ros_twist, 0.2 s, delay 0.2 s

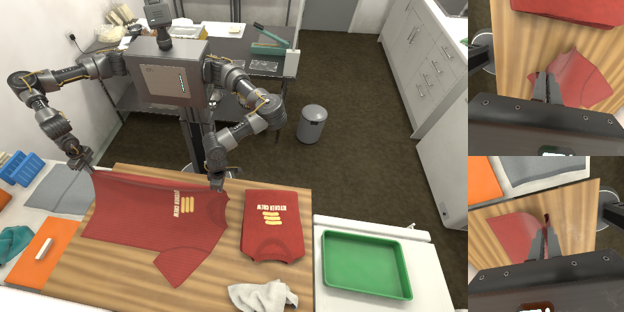R 508 -319 201, 2 -1 -100, -100 -1 -2, 8. L 500 320 200, 3 0 -100, 100 1 3, 4. Base. Camera 1009 511 1143, -59 -14 -79, -19 98 -3

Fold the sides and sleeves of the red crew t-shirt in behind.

right_twist: {linear: {x: -0.007, y: -0.004, z: 0.107}, angular: {x: 0.00, y: 0.00, z: 0.00}}
right_gripper: {position: 0.008}
left_twist: {linear: {x: -0.006, y: 0.003, z: 0.107}, angular: {x: 0.01, y: -0.05, z: 0.00}}
left_gripper: {position: 0.000}
cmd_vel: {linear: {x: 0.000, y: 0.000}, angular: {z: 0.00}}
